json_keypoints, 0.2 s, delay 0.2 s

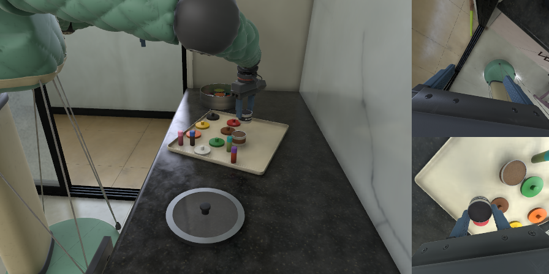R 777 -131 79, 1 0 -100, -89 -45 -1, 48. L 456 451 242, 0 0 -100, 0 -100 0, 110. Base. Camera 392 -1066 515, 22 85 -47, 97 -24 0
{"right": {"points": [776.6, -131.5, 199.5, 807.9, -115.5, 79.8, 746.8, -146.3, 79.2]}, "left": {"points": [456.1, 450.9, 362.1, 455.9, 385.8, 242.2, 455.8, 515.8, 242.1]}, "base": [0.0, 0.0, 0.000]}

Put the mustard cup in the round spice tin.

{"right": {"points": [764.0, -31.3, 228.9, 789.1, -14.8, 109.1, 740.0, -46.8, 108.8]}, "left": {"points": [456.9, 452.2, 361.3, 456.4, 387.2, 241.3, 456.4, 517.2, 241.3]}, "base": [-0.1, 0.1, 0.000]}
